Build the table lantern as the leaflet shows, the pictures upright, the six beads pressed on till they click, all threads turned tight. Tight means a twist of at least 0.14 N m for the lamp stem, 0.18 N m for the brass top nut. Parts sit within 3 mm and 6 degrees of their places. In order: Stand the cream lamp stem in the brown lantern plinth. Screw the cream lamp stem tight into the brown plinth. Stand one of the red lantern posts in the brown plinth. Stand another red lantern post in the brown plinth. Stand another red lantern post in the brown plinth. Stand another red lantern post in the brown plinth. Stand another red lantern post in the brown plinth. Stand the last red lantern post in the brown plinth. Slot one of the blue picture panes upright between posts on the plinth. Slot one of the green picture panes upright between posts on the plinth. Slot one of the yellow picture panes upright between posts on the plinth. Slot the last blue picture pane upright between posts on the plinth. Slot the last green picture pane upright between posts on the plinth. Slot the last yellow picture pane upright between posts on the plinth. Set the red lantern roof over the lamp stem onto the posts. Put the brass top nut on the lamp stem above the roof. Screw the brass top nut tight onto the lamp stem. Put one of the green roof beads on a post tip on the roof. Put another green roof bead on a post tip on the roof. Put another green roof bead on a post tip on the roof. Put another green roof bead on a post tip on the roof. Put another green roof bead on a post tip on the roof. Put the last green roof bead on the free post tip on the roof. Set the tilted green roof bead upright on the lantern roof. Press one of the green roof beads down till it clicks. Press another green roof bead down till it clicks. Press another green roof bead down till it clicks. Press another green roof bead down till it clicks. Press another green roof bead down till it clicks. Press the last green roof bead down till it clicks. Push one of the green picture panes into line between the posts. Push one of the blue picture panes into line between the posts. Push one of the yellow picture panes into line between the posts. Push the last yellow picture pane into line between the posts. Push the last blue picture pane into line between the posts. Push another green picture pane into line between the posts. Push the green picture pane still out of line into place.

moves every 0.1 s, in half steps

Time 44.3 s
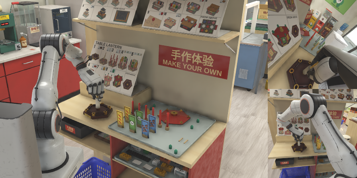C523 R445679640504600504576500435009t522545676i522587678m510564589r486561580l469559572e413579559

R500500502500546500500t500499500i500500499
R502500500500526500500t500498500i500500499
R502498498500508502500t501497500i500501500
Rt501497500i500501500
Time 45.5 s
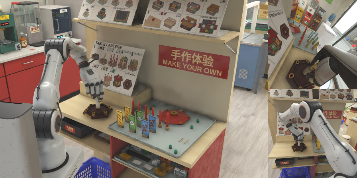C523 R446679641504600503560500420022t521536676i521598678m509561604r486557593l470555584e415585564

Rl500500501
R500498498500492500500
R500498498500478500500
R503496496500462500500
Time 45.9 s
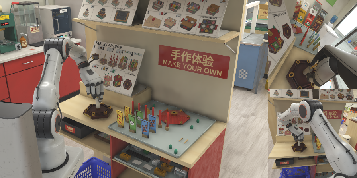C523 R446680641504600503566500425022t521536676i521598678m509561605r486557594l469555584e414583562

R503496496502444500500
R503496496502428500500
R503496494500418500500
R505498497500414500500
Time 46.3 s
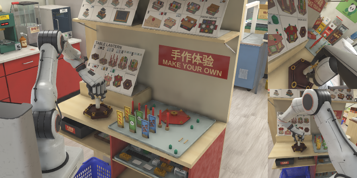C523 R446679641502600504595500468022t521536676i521598678m509561605r486557594l469555585e412572550

R505498497502412500500
R505496497502412500500
R503496496502412500500
R502496498504416503500
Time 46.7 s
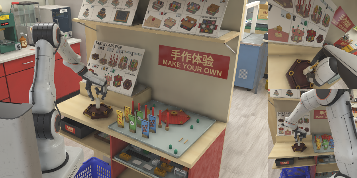C523 R447679641499600504594500535022t521536676i521598678m509561605r486557594l469555585e414562534

R502496498504420503500
R502496498502428502500
R502498498502444502500
R502498498504458501500
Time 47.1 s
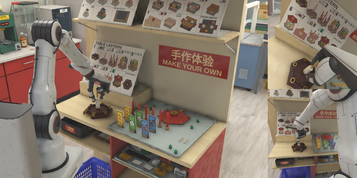C523 R446680641496600502563501578022t521536676i521598678m509561605r486557594l469555585e418558526

R502496498504464501500
R502496498502472502500
R504496501502476502500
R502498500502476502500
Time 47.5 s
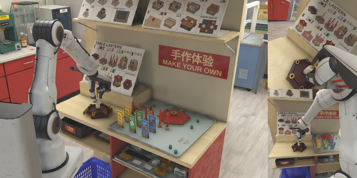C523 R447679641495600502543500590022t521536676i521598678m509561605r486557594l469555585e420558524

R502498498502476502500
R500498500502478502500
R500498500500478500500
R500498498500476500500
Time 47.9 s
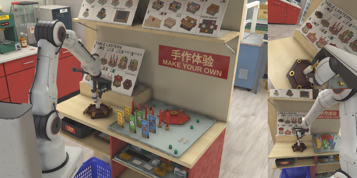C523 R447679641495600501526500597022t521536676i521598678m509561605r486557594l469555585e422558525

R500496498502474502500
R500496500502472502500
R500498500502464502500
R500500500500458502500
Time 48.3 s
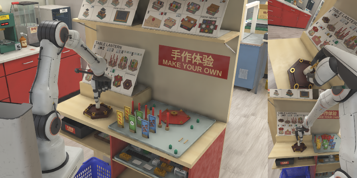C523 R447679641495600500504500600022t521536676i521598678m509561605r486557594l469555585e424559527

R500496502502448502500
R500496500502440502500
R500498500502432502500
R500500500500422502500
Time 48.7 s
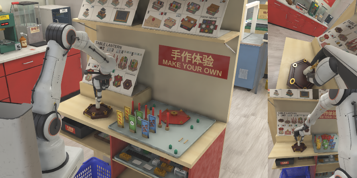C523 R447679642496600498460500592022t521536676i521598678m509561605r486557594l469555585e430563534

R500500498500414502500
R498500498500410502500
R498500498498412502500
R500500498496416501500
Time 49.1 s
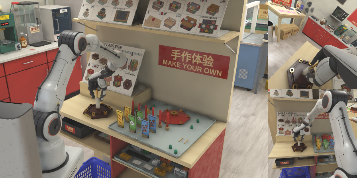C523 R446679642498600497411500547022t521536676i521598678m509561605r486557594l469555585e438575548

R501500496496428501500
R499502496496442501500
R499500496496464501500
hold
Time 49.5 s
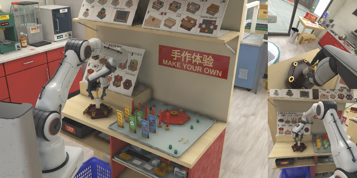C523 R446679642499600496400500505022t521536676i521598678m509561605r486557594l469555585e440585558

hold
R500500498
Rt500504501i500494500
hold
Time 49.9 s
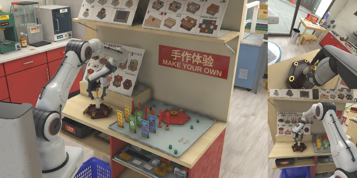C523 R446679642499600495400500504021t521537677i521596678m509561605r486557594l469555585e441586559

Rt500504500i500494500
Rt500506500i500494500
Ri501494500
Rt500505500i501494500
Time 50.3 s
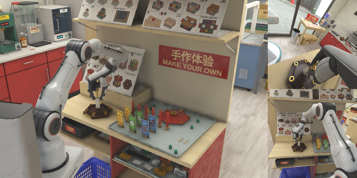C523 R446679642500600494400500504011t522543677i522588679m509561605r486557594l469555585e440586559

Rt500501499i500498499
Rt500505498i500494498m500500499r500500499l501500499
Rt500510497i501490497m500500496r500500496l501501496
Rt501512497i502488497m500500495
Rm500500495r500500496l501501496
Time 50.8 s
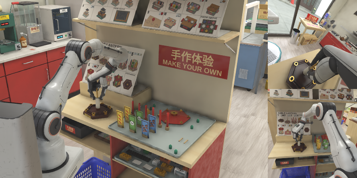C523 R446679642499600494400500504009t521545676i522586678m509562602r486557590l470556581e440586559

Rm500500495r500500496l501501497
Rm500500496r500500496l501501497
Rm500500496r500501496l500501497
Rm500500496r500501496l500501497
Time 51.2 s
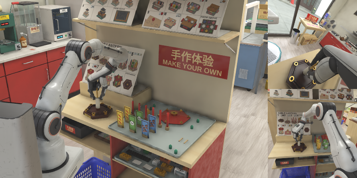C523 R446679642499600494400500504009t522545676i522586678m509562596r486558585l470557577e440586559

R501498496500506500500m500500496r500501496l500501497
R501498496500520500500m500500496r499501496l500501497
R503498496500540500500m500501496r499501497
R503498496500558498500
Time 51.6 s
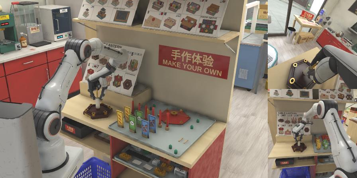C523 R446679642498600494402500520009t520545676i522586678m509563591r486559581l469559573e440583555

R503498496500570498500t503511497m500501498r500502499l500501499
R503498496502578498500
R501498496502582498500
R501498494502584498500
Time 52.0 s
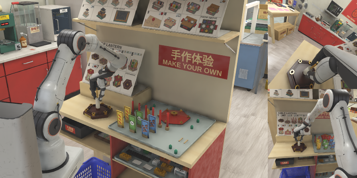C523 R447679642496600495428501570009t521545676i523586678m509564589r486560580l469560572e436570543

R501498494502582498500
R499498494502580498500
R499498494501570496500
R499498496501558496500
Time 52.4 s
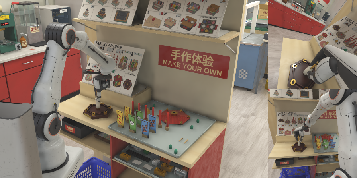C523 R447679642494600498479500598009t521545676i522586678m509564589r486560580l469560572e428562531

R499500496500546498500
R499500494500540498500
R499500496501534496500
R499500496498532498500
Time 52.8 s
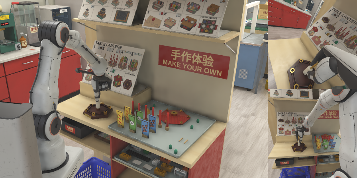C523 R447679641494600501510500599009t521545676i522586678m509564589r486560580l469560572e424559526

R499500496498528498500
R499500496500526498500
R499500496500526498500
R499500496498524498500
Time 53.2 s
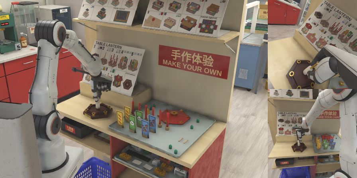C523 R447679641494600502531500595009t521545676i523586678m509564589r486560580l469560572e421558525

R499500496498522500500t504511498r499501499
R499500496498524500500
R499500496498526498500
R499500496500530498500
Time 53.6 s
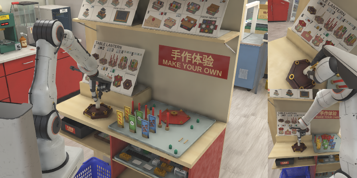C523 R447679641495600503547500588009t522545677i522586678m509564589r485561579l469560572e419558524

R499500496500534500500
R498502498498542498500
R498500498498554498500
R498500498498564498500
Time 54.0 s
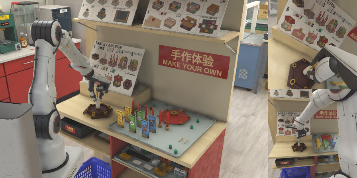C523 R447679641495600504573500568009t522545677i522587678m509564589r485561579l469560572e417558526

R498500498498572498500
R498500498498578498500
R498500500498576498500
R498500500498572498500
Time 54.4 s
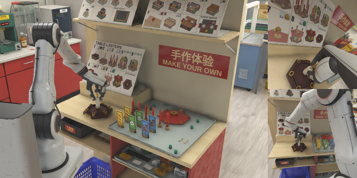C523 R446679641498600506598500519009t522544677i523586678m509564589r485561579l469560572e414563537

R498500500498568498500
R498500500498568500500
R498500502498568500500
R498500502498570500500
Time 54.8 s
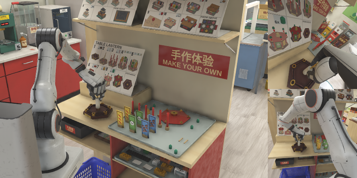C523 R446679641502600506595500467009t522545677i522586678m509564589r485561579l469560572e412571550

R498500502498572500500
R500500502498568500500t502507498i501493498
R500500502500556500500t500502500i500498500
R502500500500542500500t500499500i500501500
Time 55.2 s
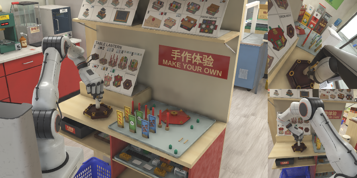C523 R446679641505600504568500426010t521545677i522588679m509564589r485561579l469560572e414583562

R502500498500522502500t501498500
Rt501498500i500501500
Rt501497500i500502500
R500498498500500500500t500494500i499507499m500500503r500499502l500499502
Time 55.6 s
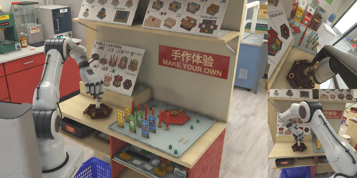C523 R446679641504600503560500420014t522542677i522589679m509564589r485561579l469560572e415585564

Rt500493500i499509499m500496506r501495505l501497506
Rt500496500i499506500m500498509r500497508l501498504
Rm500500505r500499505l501498507
R500498498500496500500m500500503r500500503l500500504
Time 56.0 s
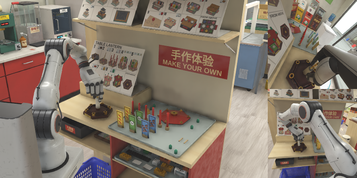C523 R446679641504600503560500420023t521536677i521598678m509561597r486557587l469557578e415585564

R500498498500484500500m500500503r500500503l500500504
R503498496500466500500r500500503
R503498496500448500500m499500503r500500503l501500502
R503496496502432500500m499500503r500500503
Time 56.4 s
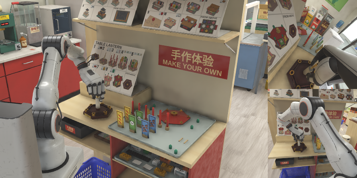C523 R446680641503600504578500437023t521536677i521598678m509561600r486557590l469557583e413580559

R503496496502422500500m500500503r500500503l501499501
R503496496502414500500m500500503
R503496496502412500500m500501503l501499501
R503496496502412500500r500500501
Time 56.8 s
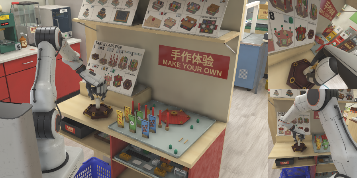C523 R446679641500600505600500496023t521536677i521598678m509561604r486557593l470556584e413567543

R503496496502412500500m500501502
R503496496502412500500
R502496498502418500500
R502498498502424502500
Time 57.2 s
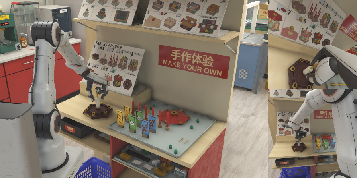C523 R446679641497600503582500558023t521536677i521598678m509561605r486557594l470556584e416560529

R504498499504440503500
R504496499504454503500
R502496498502462502500
R502496498502470500500
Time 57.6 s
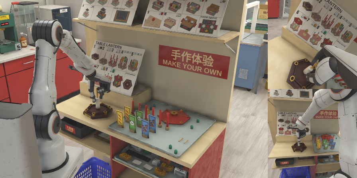C523 R446680641495600502553501585023t521536677i521598678m509561605r486557594l470556584e419558525

R502496498502474500500
R502496498502476502500
R502498500502478502500
R500498500502478502500
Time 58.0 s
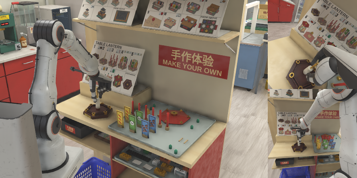C523 R447679641495600502536500593023t521536677i521598678m509561605r486557594l470556584e420558525

R500498498500478502500
R500498498500476502500
R500498500502474502500
R500498500502472500500
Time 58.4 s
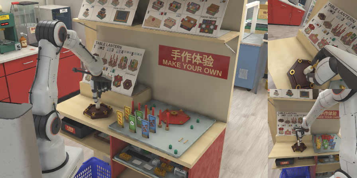C523 R447679641495600501518500598023t521536677i521598678m509561605r486557594l470556584e423559526

R500498500502468500500
R500498500500462502500
R500496500502452502500
R500496500502444502500
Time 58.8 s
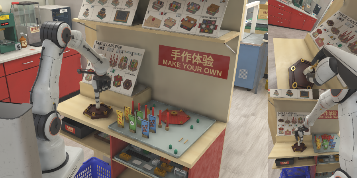C523 R447679641495600499489500599023t521536677i521598678m509561605r486557594l470556584e426560529

R500498500502436502500
R500498500500426502500
R500500500500416502500
R500500498499412504500
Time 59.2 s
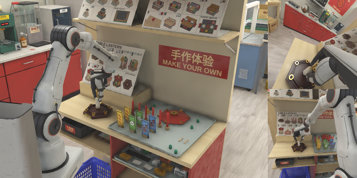C523 R446679642497600498438500578023t521536677i521598678m509561605r486557594l470556584e434567539

R500500498497412504500
R500500498498414502500
R498500498496420501500
R499500496496436501500
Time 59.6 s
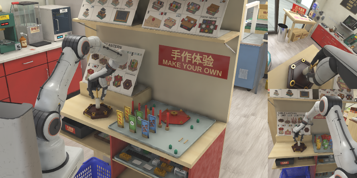C523 R446679642499600496403500524023t521536677i521598678m509561605r486557594l470556584e440580553

R499502496496456501500
R501500496496478499500
R501500496496494499500
hold
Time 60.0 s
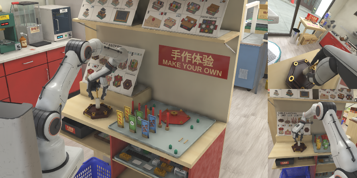C523 R446679642500600495400500504023t521536677i521598678m509561605r486557594l470556584e440586559

Rt500504500i500495500
Rt500506500i500493500
Rt500506500i500493500
Rt500505500i501493500
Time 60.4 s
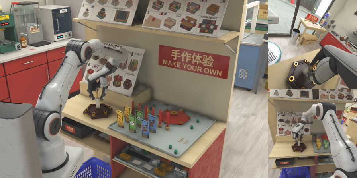C523 R446679642500600494400500504014t522541677i522591679m509561606r486557594l470556584e440586559

Rt500505500i501493500
Rt500505500i501493500
Rt500502499i500496499
Rt500507498i500492497m500500497r500501498l500500498
